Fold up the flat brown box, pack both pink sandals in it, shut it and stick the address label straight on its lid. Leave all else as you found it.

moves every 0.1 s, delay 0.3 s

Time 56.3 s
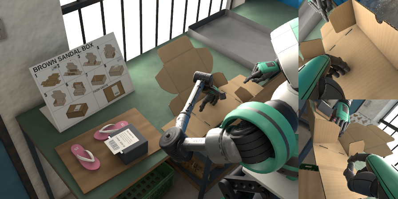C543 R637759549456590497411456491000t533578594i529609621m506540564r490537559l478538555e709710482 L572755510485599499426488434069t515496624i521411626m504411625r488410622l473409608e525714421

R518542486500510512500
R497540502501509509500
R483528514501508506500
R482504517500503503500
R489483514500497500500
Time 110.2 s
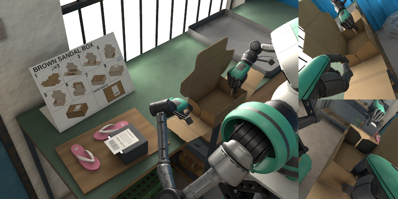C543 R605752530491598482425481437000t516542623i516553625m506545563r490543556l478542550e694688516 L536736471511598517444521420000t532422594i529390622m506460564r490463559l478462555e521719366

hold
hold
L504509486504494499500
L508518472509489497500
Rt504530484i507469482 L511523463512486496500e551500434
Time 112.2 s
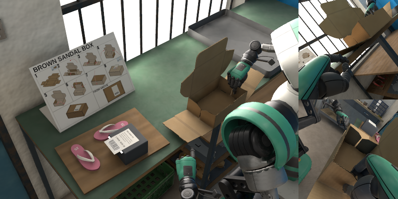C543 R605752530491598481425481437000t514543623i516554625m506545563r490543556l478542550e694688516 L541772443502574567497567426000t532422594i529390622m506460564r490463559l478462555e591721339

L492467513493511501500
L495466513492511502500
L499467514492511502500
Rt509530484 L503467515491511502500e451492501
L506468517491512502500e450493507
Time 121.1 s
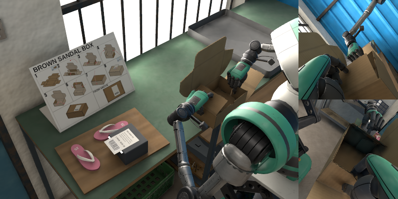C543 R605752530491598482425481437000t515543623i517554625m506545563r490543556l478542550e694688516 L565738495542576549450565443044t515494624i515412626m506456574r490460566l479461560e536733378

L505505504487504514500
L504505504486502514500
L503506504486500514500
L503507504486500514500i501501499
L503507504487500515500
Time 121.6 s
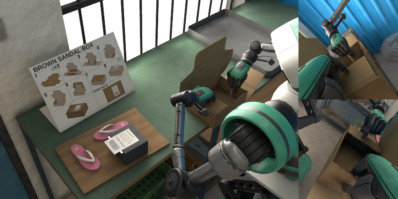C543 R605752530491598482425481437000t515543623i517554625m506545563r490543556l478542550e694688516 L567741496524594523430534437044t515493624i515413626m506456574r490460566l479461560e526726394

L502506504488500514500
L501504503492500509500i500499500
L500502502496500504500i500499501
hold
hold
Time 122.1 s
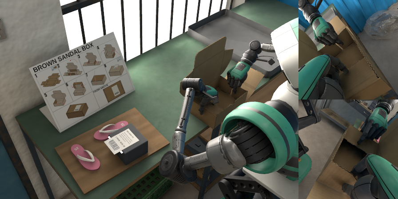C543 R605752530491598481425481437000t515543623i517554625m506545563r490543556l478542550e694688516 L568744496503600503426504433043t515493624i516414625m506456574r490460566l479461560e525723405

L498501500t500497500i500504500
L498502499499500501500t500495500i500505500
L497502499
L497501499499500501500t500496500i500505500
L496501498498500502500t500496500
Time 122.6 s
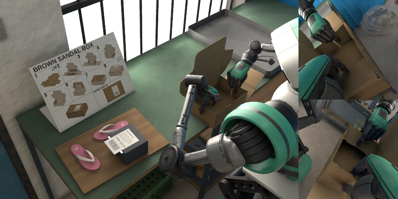C543 R605752530491598481425481437000t516543623i517554625m506545563r490543556l478542550e694688516 L568745496499600500426499433041t515491624i515413625m506456574r490460566l479461560e525722407

L496501498i500505500
L497502498498500502500t500497500i500501500
L497502498t500497500
L497501498498500501500t500497500i500501500
L497501498498500501500t500497500
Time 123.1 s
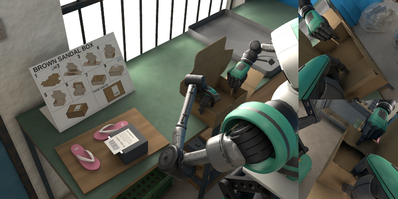C543 R605752530491598481425481437000t516543623i517554625m506545563r490543556l478542550e694688516 L566745495496600497426495433036t515486624i515413625m506456574r490460566l479461560e524721407

L497501498498500502500t500497500i500502500
L497501498
L497501498499500502500t499498500i500503501
L496501498498500502500i500503501
L496501499t500498500i501503501
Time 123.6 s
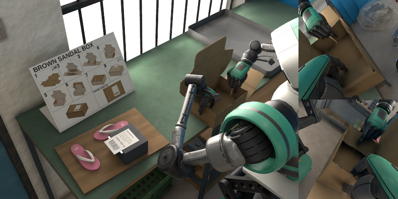C543 R605752530491598481425481437000t516543623i517554625m506545563r490543556l478542550e694688516 L565745494494600495426492433034t515482624i515409625m506456574r490460566l479461560e523721407

Rt513530483 L496501499498500501500i500502500
L497501498t500498500i500502500
R501507499 L497501498i500502500
R501505499 L497501498t500498500
R501503499 L498501499
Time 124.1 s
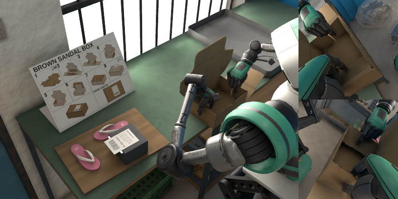C543 R605752530491598481425481437000t516543623i517554625m506545563r490543556l478542550e694688516 L564745492492599493426489434033t515479624i515405625m506456574r490460566l479461560e523720407

R501501499 Li500504501
R501499499 Lt500499500
Lt500499500
R500499499499500500500 Lt500503500i500503501
Rt513524488i505475487 Lt500496499i500509501m500500499r500500499l500500499
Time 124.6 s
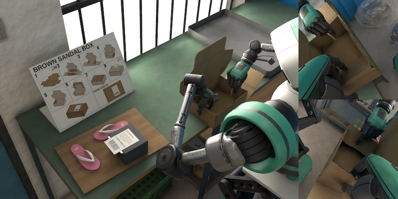C543 R606752530492598481425482437000t516543623i516554625m506545563r490543556l478542550e694688516 L563746492492599493426489433031t515477624i515406625m506456574r490460566l479461560e522720406

Rt511521490i504478489 Lm500500498r500500498l500500498
Lm500500497r500500498l500500498
Rt508524488i505474487 Li501505500r500499498l500500498
Rt508521490i504477489 Lt501498500i501505500
Li501505500
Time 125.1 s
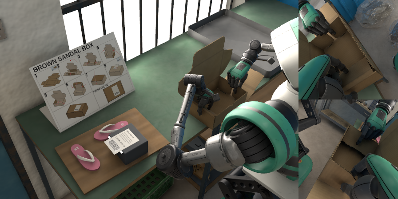C543 R606752530492598480425481437000t519542623i517554625m506545563r490543556l478542550e694688516 L563746492492599493426489433024t515473623i515412626m506456572r490460564l479461558e522720406

Rt508526487i506473486 L499500499501500500500t500497500i500506500
Rt508529485i507470483 L499500499504500497500
Rt507530484i507469482 L498500498507500493500t500497500i500506500
L497500498509500490500t500496499
L497500497509500490500i501506500
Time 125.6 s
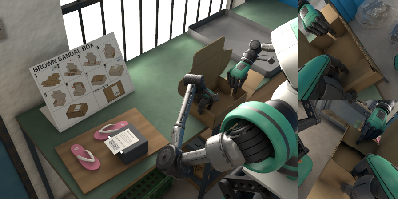C543 R606751530492598480425481437000t519542623i516554625m506545563r490543556l478542550e694688516 L563746492493600495426491433021t515472624i515415626m506456571r490459563l478461557e522720405

L497500498509500490500t500496499
L498500498509500490500t500496499i500506499
L498500498509500490500
L498500498509500491500t500494499i500505499m500500499
L499501499506500494500t501493499i501506500r500500499l501500499
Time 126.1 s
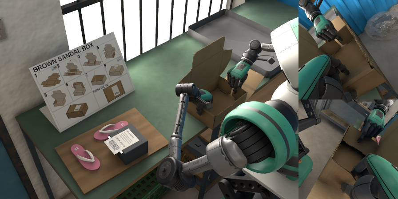C543 R606751530492598480425481437000t518543623i516554625m506545563r490543556l478542550e694688516 L562745492511599510427515434017t515470623i515419626m506456571r490459563l478461557e523723394

Lt501492499i501506500
Lt501492499i501508500m500500499
Lt501491498i500509499r500500499
L500500500t501491498i500510499
Rt506530484i507468481 Lt502490497i501511499l500499499
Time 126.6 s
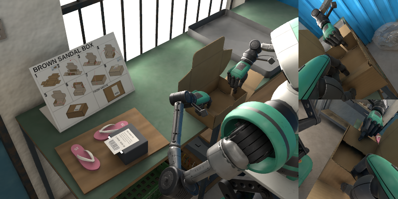C543 R606751530492598480425481437000t518542623i516554625m506545563r490543556l478542550e694688516 L562745491519596518429527435013t515467623i515421625m506456570r490459562l479461556e524725389

Lt502488497i502511499m500500499
Lt501487496i501512498r500500499
Lt501485495i501512498m500500499l500500499
L502500502496500504500t501484495i501513498m500500499r500499499
L504500504491500510500t502484494i501513497m500500498r500499498l500500499
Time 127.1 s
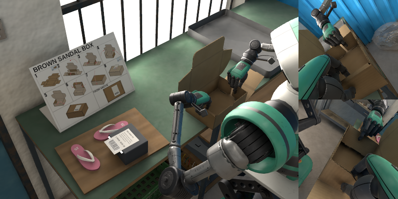C543 R606751530492598480425481437000t518542623i517554625m506545563r490543556l478542550e694688516 L562745491519596518429526435006t516463623i516427625m506456569r490459561l479460555e524725389

L506499505487500513500t502485495i501514497m500500497r500499498l500499498
L505500505486500514500t501490497i501509498m500500497r500499497
L505500505486500515500t501495499i501504499m500500497l501499498
L505500505487500515500t500496499i500499500m500499498r500499498l500499498
L504501504491500511500t500497499i499498500l500500499
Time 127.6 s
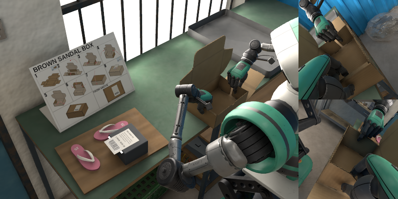C543 R606751530492598480425481437000t517542623i517554625m506545563r490543556l478542550e694688516 L563746492504600503426505433000t515459623i515432625m506456565r490458558l478459553e522722399

Lt500497499i499497501m500500501r500500501l500501501
Lt500497499i500498501m500501503r500501502l501501502
Lt500497499i500498500m500501504r500501503l501501503
Lt500498500i500499500m500500504r500501503l501501503
Lm500500504r500501503
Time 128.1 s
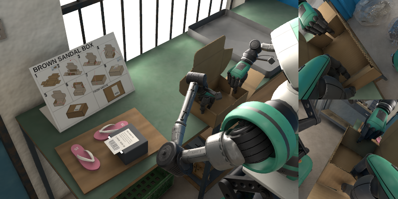C543 R606751530492598480425481437000t517542623i517554625m506545563r490543556l478542550e694688516 L564746493489599491426486434006t515463624i515428625m506456565r490458558l478459553e522719409

L500500500499500500500r500501503l500501502
Lt501489496i501508499m500500502
Rt506529484 L498501499t502477491i503520496m500500499r500500499l500499500
L498501498t504467483i505531490m500500497r500500497l500499498
L499499498t504468483i504528490
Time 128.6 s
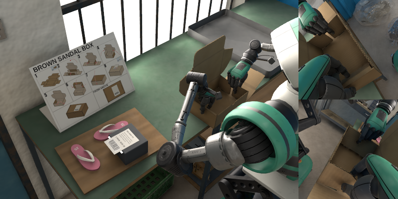C543 R606751530492598480425481437000t517542623i517554625m506545563r490543556l478542550e694688516 L564745493489599491426485434008t515464625i515426625m506456570r490459562l479461556e523719409

L499499499t503468483i503529489m500500497r500500497l500499498
Lm500500497l501499498
Lm500500497r500499497l500499498
Lt503469483l500499498
Lm500499498
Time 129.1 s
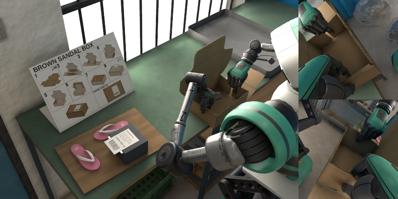C543 R606751530492598480425481437000t517543623i517554625m506545563r490543556l478542550e694688516 L563746492489599491426486434000t517458623i517431625m506456566r490459559l478459554e522719408

Lr499499499l500500499
hold
hold
L500500499
hold
L500500498
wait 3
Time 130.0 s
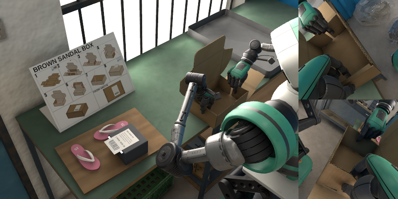C543 R606751530492598480425481437000t517543623i517554625m506545563r490543556l478542550e694688516 L563746492489599491426486434000t517458623i517431625m506455563r490458556l478458551e522719408

L499500499504500496500
L498499498508500492500
L497499497510500490500
L497499498510500489500
L498500498510501489500
L498500498510501489500
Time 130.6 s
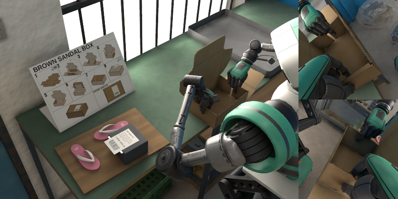C543 R606751530492598480425481437000t517543623i517554625m506545563r490543556l478542550e694688516 L563745492496600498426496433000t517457623i518430625m506455563r490458556l478458551e522721401

L498500498510500489500t503474485i502530488r500499499
L498500498509500490500
L498499499506500493500
Lt504474485
L500500500
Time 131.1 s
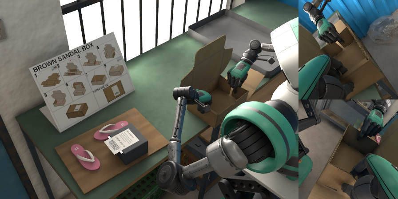C543 R606751530492598480425481437000t516543623i517554625m506545563r490543556l478542550e694688516 L562745491514598513427519434000t517453621i516433625m506455563r490457556l478458551e523724392

hold
hold
hold
L502499502495500505500t502486494i502514496
L504500504490500511500t500501500i500501500
L505499505487500514500i500499500
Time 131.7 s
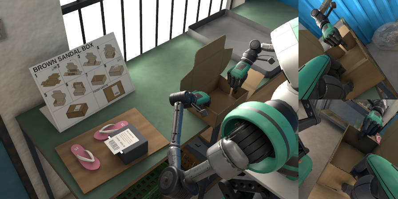C543 R606751530492598480425481437000t516543623i517554625m506545563r490543556l478542550e694688516 L562745491519596518428527435000t516452621i515435624m506455563r490457556l478458551e523725388

L505500505486500515500t500501500i500499500
L505500505486500515500t500500499i500498500
L505500505487499514500t500500499
L503500503492499509500i500500499
Lt501497498i500502499
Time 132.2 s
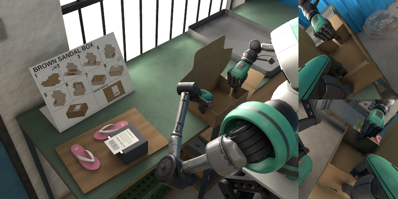C543 R606751530492598480425481437000t516543623i517554625m506545563r490543556l478542550e694688516 L563745492502600503425503433000t516457622i515433625m506455563r490457556l478458551e522722399

Lt501495498i500503500
L501499500t501495498i500504500
Lt501495498i500504500
Lt501495498
Lt500501500i501501500m500501511r500503510l501503508
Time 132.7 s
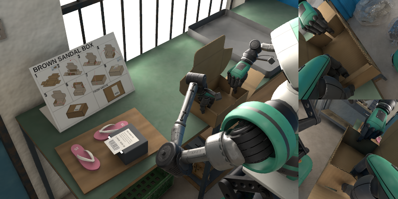C543 R606751530492598480425481437000t516543623i517554625m506545563r490543556l478542550e694688516 L564746492489599491427486434000t516459622i515434624m506455563r490457556l478458551e522719408

L500500500t501490496i502513496m500501509r500503508l501502506
L499500499t502478490i504524490m500500503r500501503l501500502
L498499498t503473487i504527488m500500497r500500497l501499498
L498499498i505526488m500500497l501499498
Lt503474487m500500497r500499497l500500498
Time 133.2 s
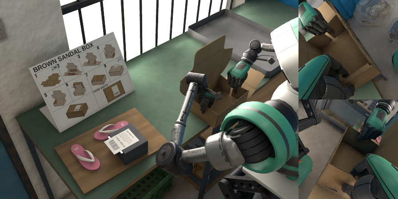C543 R606751530492598480425481437000t516543623i517554625m506545563r490543556l478542550e694688516 L564746492489599491427486434000t516459622i516439624m506457570r490460563l479461557e522719408

Lm500500497l500500498
Lt503474486m500500497r500499497l500500498
hold
Lm500499498r500499498l500499498
hold
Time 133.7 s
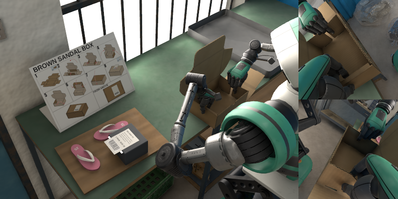C543 R606751530492598480425481437000t516543623i517554625m506545563r490543556l478542550e694688516 L564746492489599491427486433000t516458622i516439624m506456566r490459559l479460554e522719407

Rt504522490i505474487 L499500500
Rt501508497i501491496 L500503500502500498500t503477488i504525489r500499499
R500500500t500499500i500501500 L500506499505500495500t503478489i504524490m500499500
Rt500499500i500501500 L501508498506500493500i503523490
R500497501t500499500i500501500 L502510498506500493500i502522491
R501484504t501498500i500502500 L502508498503500495500t502479490
